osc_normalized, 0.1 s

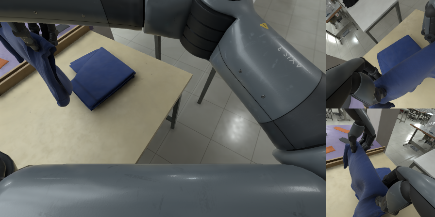R 440 341 315, -22 30 -93, 98 5 -22, 4, tips 16 41 121, 25 62 124, 6 61 124, -13 57 121. L 544 487 317, -31 22 -92, -78 50 38, 4, tips 17 -40 122, 25 -60 125, 6 -61 125, -13 -56 121. Base. Head 0 62. Camera 115 0 564, 47 0 -88, 0 -100 0

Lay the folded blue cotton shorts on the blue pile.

[0.001, 0.013, -0.006, 0.017, 0.005, -0.023, 1.00, 0.000, 0.000, 0.000, 0.000, 0.000, 0.000, 0.000, 0.000, 0.000, 0.000, 0.000, 0.000, 0.016, 0.003, -0.002, 0.005, 0.001, -0.026, 1.00, 0.000, 0.000, 0.000, 0.000, 0.000, 0.000, 0.000, 0.000, 0.000, 0.000, 0.000, 0.000, 0.000, 0.000, 0.000, 0.000, 0.000]
